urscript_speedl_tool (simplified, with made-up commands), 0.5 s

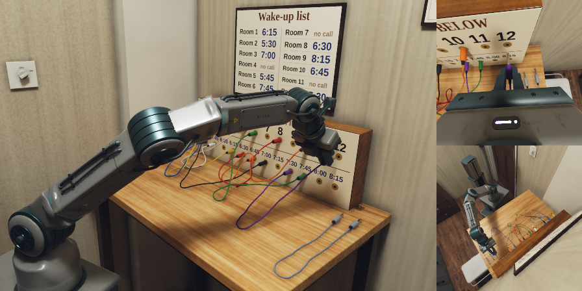R 303 334 919, 47 77 43, 68 0 -74, 13. Camera 497, 0 31 95, 100 -2 0

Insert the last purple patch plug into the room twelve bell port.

speedl(in_tool([0.019, 0.000, 0.016, 0.00, 0.00, 0.00]), a=5)
rq_move(254)
